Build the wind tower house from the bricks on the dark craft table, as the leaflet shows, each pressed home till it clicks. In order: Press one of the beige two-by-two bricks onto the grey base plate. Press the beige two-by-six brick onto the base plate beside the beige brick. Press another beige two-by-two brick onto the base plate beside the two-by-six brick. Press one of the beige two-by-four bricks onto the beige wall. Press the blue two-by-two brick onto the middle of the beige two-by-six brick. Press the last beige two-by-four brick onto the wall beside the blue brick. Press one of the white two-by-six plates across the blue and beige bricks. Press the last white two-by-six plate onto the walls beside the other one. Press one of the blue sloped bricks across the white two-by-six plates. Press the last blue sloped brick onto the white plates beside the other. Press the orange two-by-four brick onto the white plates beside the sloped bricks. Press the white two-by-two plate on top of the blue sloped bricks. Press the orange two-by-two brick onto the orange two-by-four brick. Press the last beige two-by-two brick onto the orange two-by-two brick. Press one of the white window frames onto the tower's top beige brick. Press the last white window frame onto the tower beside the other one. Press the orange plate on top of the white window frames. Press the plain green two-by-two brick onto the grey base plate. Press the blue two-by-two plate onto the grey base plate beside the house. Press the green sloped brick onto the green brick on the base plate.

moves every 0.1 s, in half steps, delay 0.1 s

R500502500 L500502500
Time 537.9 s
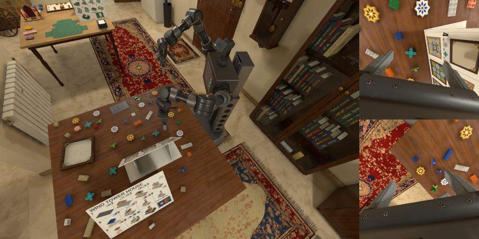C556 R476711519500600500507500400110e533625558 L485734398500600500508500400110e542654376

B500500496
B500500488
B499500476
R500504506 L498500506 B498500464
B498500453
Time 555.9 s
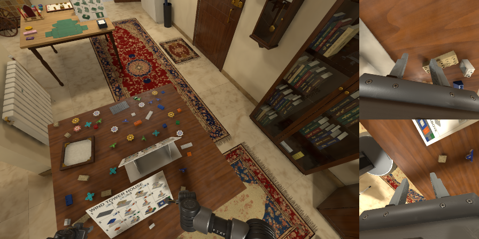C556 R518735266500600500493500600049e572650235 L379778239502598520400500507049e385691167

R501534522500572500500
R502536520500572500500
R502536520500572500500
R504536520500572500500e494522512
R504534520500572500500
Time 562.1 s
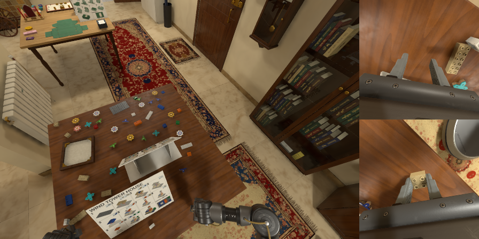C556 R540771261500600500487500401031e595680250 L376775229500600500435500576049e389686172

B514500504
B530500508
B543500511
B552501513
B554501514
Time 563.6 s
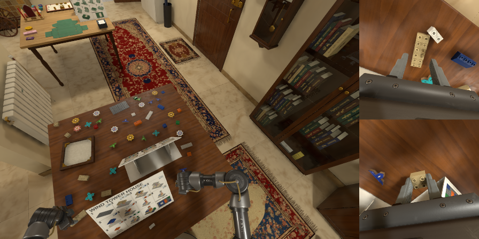C556 R518771294500600500494500400031e575680287 L357775251500600500430500571049e374686195

hold
hold
hold
L500520500
L500538500
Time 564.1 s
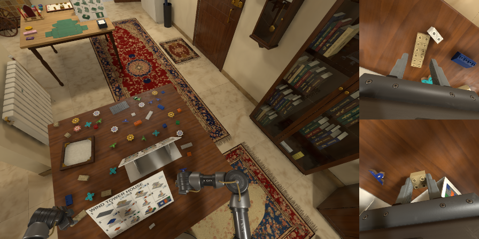C556 R518771294500600500494500400031e575680287 L357775251500600500430500571049e374686195

L498552500
L498554500e496538504
L498546500
L498534500
hold
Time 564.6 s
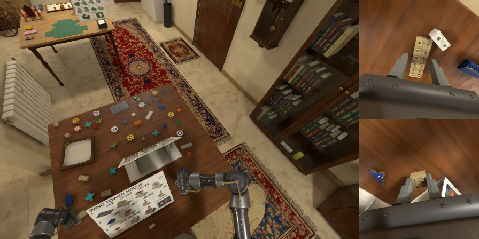C556 R518771294500600500494500400031e575680287 L357787251500600500430500571049e373695196

L502506500
L502502500
L500502500500500500460
L498502500500500500460
L500502500500500500460
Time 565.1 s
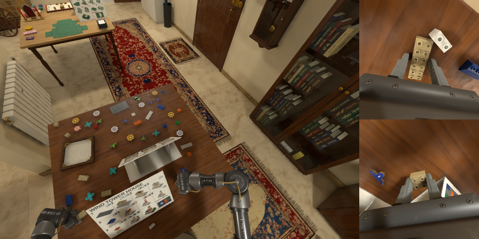C556 R518771294500600500494500400031e575680287 L357788251500600500430500571039e373696196

L500502500500500500468
hold
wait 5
L504498500
L508490502
L514474498
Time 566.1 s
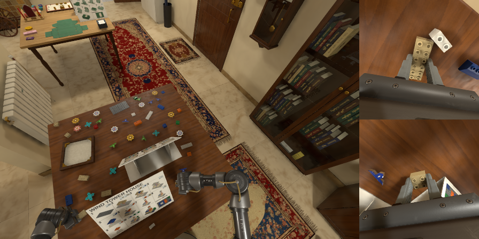C556 R518771294500600500494500400031e575680287 L357787251500600500430500571030e373696196

L520456488500502500500
L535442469500506500500
L551434451500508500500
L563432439500510500500
L568432436498510500500e484446434
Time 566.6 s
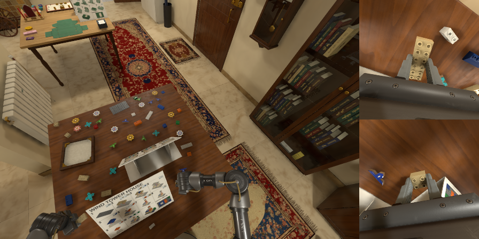C556 R518771294500600500494500400031e575680287 L365774244499600501433499574030e370688188

L569434438498512498500e493438444
L571432440498512498500e499436448
L573432442498512498500e507432454
L575432448498512498500e513436464
L581432460498512498500e519438476
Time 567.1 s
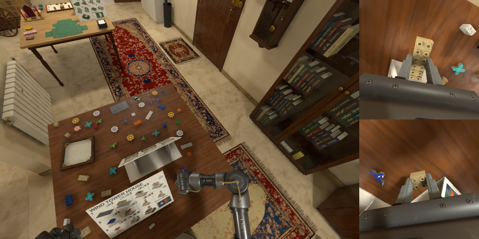C556 R518771294500600500494500400031e575680287 L383757230499600501441499580030e368674174

L589432472498512500500e530430491
L590436490498510500500e538428509
L588442508498508498500e541436525
L576454518498506498500
L558468517498506498500
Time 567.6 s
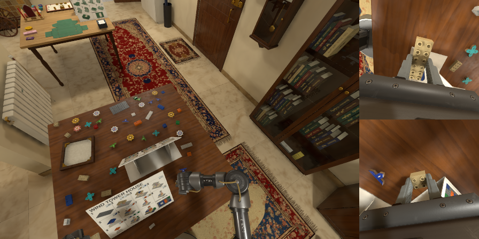C556 R518771294500600500494500400031e575680287 L404741226499600500448499585030e375659173

L536482513
hold
hold
hold
hold
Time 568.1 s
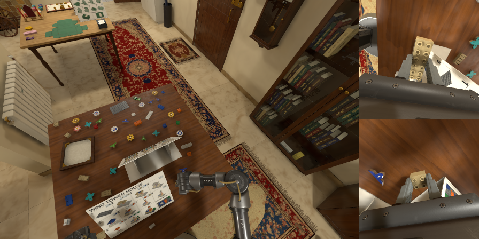C556 R518771294500600500494500400031e575680287 L410737228500600500449500586030e379655177

B497500495
B490500486
B483500475
R504500496 L506498498 B476501465
B471501456
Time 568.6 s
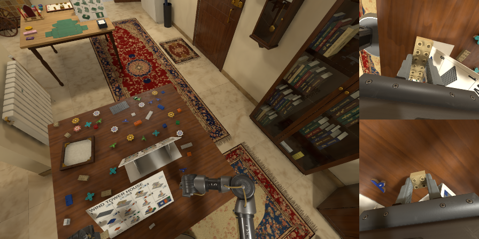C556 R527771289500600500489500401031e581680281 L415737229500600500454501589030e381655179

R504502498 B464502447
B459502441
R502500498 B455503434
B452503429
R502500498 L502502500 B448504425
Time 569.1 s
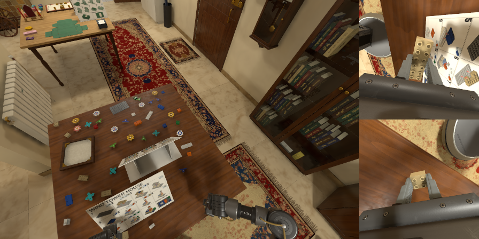C556 R562771264500600500467500405031e611680247 L440737230500600500474500597030e395655188

B446504423
B445504421
B444504420
B444504420
B446504422
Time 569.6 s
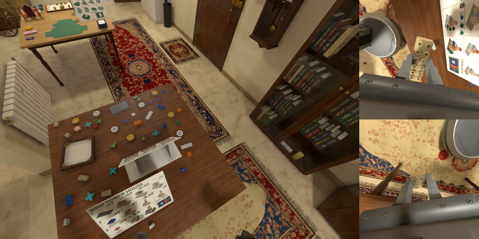C556 R600771218500600500441500419031e641680188 L473737222500600500504500600030e417655195

B449504425
B452504431
L498504502 B456503438
R498502502 B461503446
B466502452
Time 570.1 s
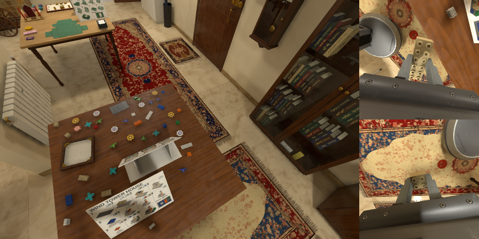C556 R620771170500600500422500437031e652680128 L499737207500600500530500595030e438655196

L498504502 B472502461
B479501470
L498504504 B486501480
R498504506 B493501489
L496504504 B499501496
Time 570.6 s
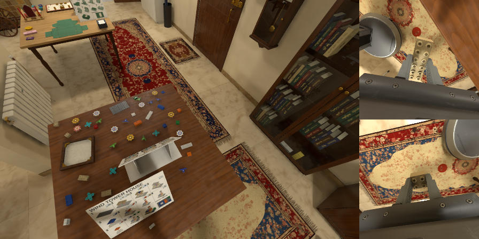C556 R624771146500600500415500447031e651680097 L509737197500600500541500591030e448655193

R498504506 B505501497
L500504502 B511501495
B517501492
B522500490
B527500488
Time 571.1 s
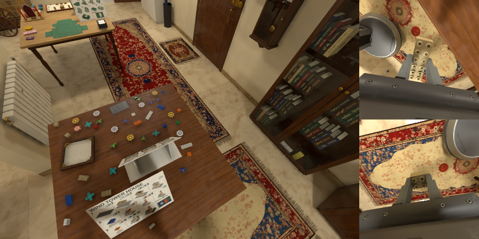C556 R627771150500600500415500448031e653680100 L512737201500600500542500591030e451655197

B532500487
B537500487
B542500485
B546499483
B550499481
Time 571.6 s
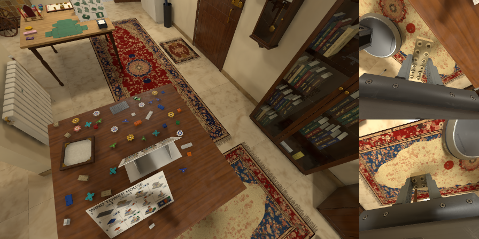C556 R641771162500600500413500451031e664680110 L527737218500600500545500589030e465655214

B553499482
B557499481
B560498480
R502502498 B564498480
B567498481
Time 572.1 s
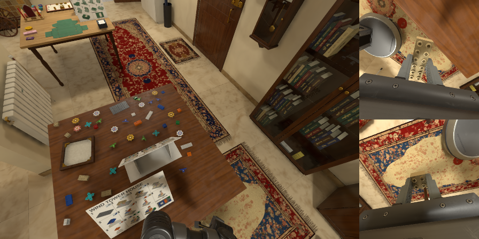C556 R661771177500600500410500456031e683680125 L551737239500600500550500587030e491655241

B570498480
B571498480
B573498481
B575498481
B575498481
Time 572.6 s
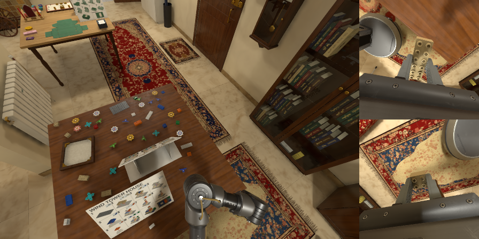C556 R694771198500600500407500463031e709680142 L589737269500600500557500582030e526655273

B575498481
B576498481
R500502502 B574498481
B574498482
L500502500 B572498482
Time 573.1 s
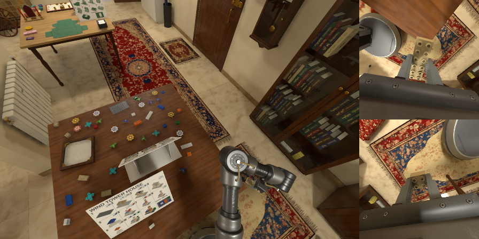C556 R724771215500600500405500470031e738680160 L625737293500600500563500578030e566655304

B571498483
B569498483
B566499484
B563499485
B560499485
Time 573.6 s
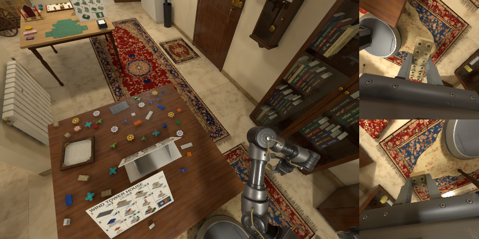C556 R759771233500600500403500477031e766680175 L666737318500600500568500573030e604655330

B557499484
B553499486
B549499487
B545499489
B540499490
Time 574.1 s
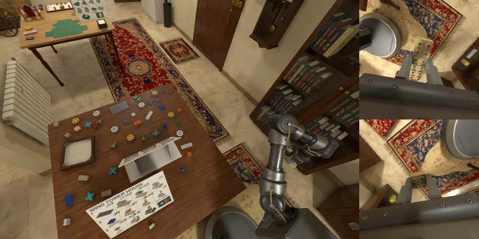C556 R785771242500600500401500483031e789680185 L696737333500600500572500569030e636655349

B535499492
B530499493
B525500495
B520500496
B515500496
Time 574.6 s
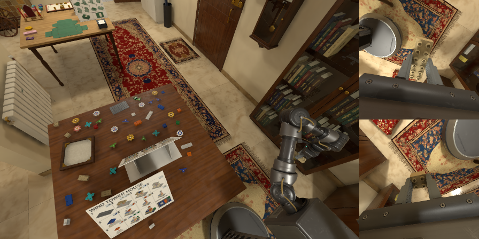C556 R800771248500600500401500485031e803680191 L714737341500600500574500567030e656655360

B509500497
hold
B503500502
B508500508
B514500517
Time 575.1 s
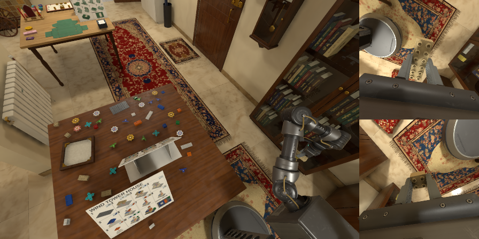C556 R803771250500600500401500485031e807680193 L716737343500600500574500567030e660655363

B520500526
R502504504 B525500535
L498502502 B531501543
R498502502 B537502551
B541502556
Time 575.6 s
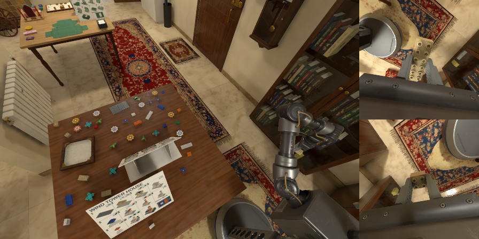C556 R809771273500600500403500474031e818680214 L712737355500600500566500575030e655655368

R500504504 L500506504 B545502560
B550503566
B553504572
B557504576
B560505577
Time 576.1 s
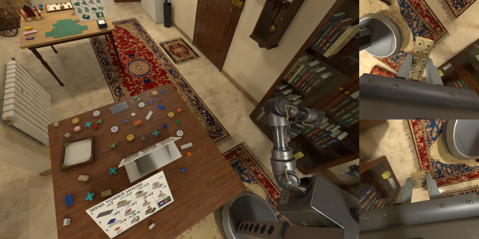C556 R812771323500600500412500452031e835680265 L698737379500600500546500589030e640655377

B562505580
R498502502 B563505583
B564505583
B566506584
B566506584
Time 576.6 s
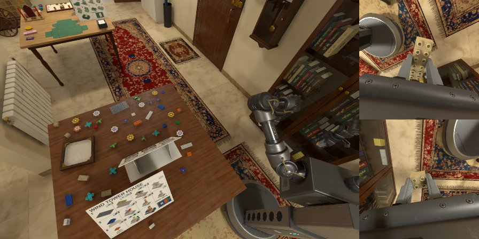C556 R799771384500600500431500428031e838680335 L674737404500600500517500599030e619655384

B565506583
B563505579
B561505577
B559505576
B557505573
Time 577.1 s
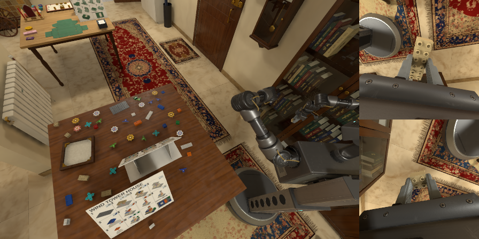C556 R767771440500600500457500410031e819680406 L642737420500600500486500599030e596655384

B554504567
R500502498 B550504562
B546503558
B541503552
R502500498 B537503547
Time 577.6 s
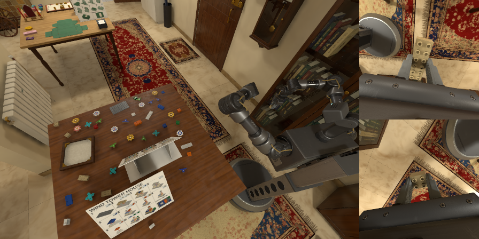C556 R730771475500600500480500402031e788680457 L614737426500600500462500592030e577655379

B532502539
B527502531
R504500498 L504500500 B521501524
B514501517
R504500498 L504500500 B508501510
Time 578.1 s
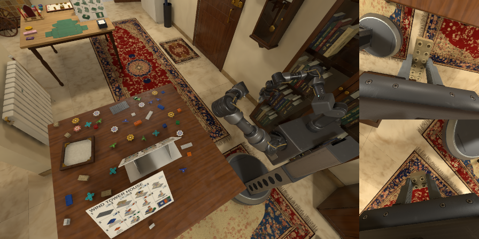C556 R708771491501600500493500400031e765680482 L599737426500600500450500587030e568655375

hold
B503501502
B506501503
B510501503
B514501500
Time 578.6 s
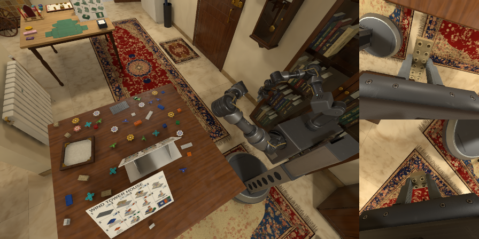C556 R705771493500600500495500400031e761680486 L597737427500600500449500586030e566655375

B519501499
B524501498
B527501496
B531500494
B535500493
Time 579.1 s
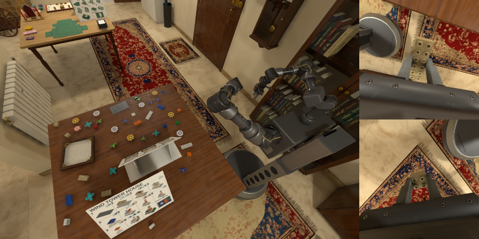C556 R697771504500600500497500400031e754680497 L591737436500600500447500585030e562655382

B539500494
B543500495
B546499496
B549499496
B553499498
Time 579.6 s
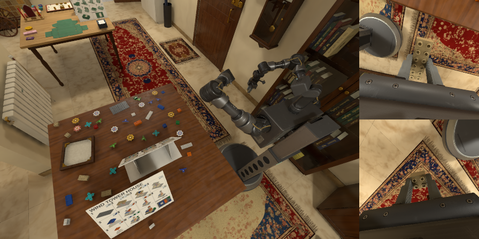C556 R688771525500600500497500400031e745680517 L581737456500600500447500585030e553655401

B555499500
B558499501
B562499501
B564499502
B566499504
